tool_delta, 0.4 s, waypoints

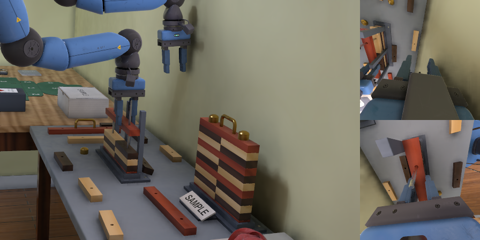R -125 369 1510, 2 100 1, -93 3 -37, 30. L 4 235 1712, 11 99 4, 92 -12 37, 44. Base. Camera 520, 2 23 97, 100 -9 0

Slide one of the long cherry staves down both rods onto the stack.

R499502546501498500470 L500500500500500500500 B501500500
